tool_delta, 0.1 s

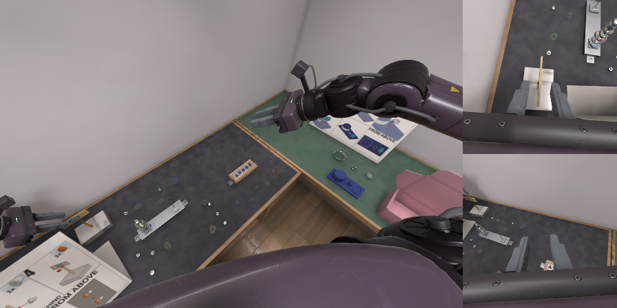R 77 323 377, -74 57 35, 43 0 91, 30. L -575 596 177, 41 82 41, 71 0 -71, 31. Base. Head -15 52. Camera 1603, 0 79 61, 100 0 0

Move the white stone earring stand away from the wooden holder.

R500500500 L500500516501500500500 B500500500
